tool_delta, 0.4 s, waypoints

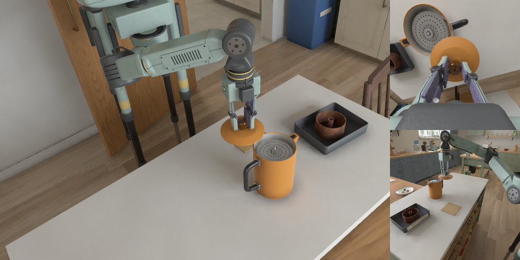R 54 628 734, 0 100 1, -96 0 -29, 28. Base. Camera 854, -8 66 75, 99 12 0

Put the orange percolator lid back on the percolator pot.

R560435511500502500472 B500500500
